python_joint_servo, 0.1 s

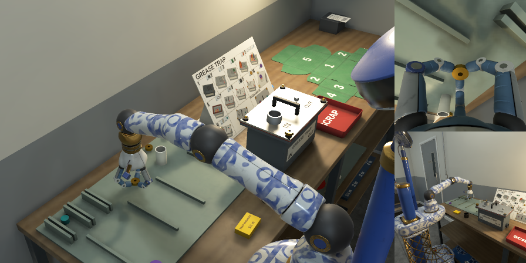R joints -5 66 -16 46 15 70 -9, 699 -6 54, 1 0 -100, 100 3 1, 23, tips 0 -20 131, 18 9 132, -16 8 131. Torso joints 576. Base. Camera -134 732 1057, 50 -64 -59, -79 -61 -1
arm.servo_j([-0.090, 1.147, -0.271, 0.796, 0.269, 1.213, -0.152])
arm.gripper.move(0.023)
arm.move_thumb(0.000, -0.020, 0.131)
arm.move_index(0.018, 0.009, 0.132)
arm.move_middle(-0.016, 0.008, 0.131)
torso.move(0.576)
base.move(0.000, 0.000, 0.000)

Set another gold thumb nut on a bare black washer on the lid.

arm.servo_j([-0.063, 1.071, -0.263, 0.796, 0.245, 1.294, -0.231])
arm.gripper.move(0.008)
arm.move_thumb(0.000, -0.015, 0.128)
arm.move_index(0.008, 0.004, 0.125)
arm.move_middle(-0.007, 0.004, 0.126)
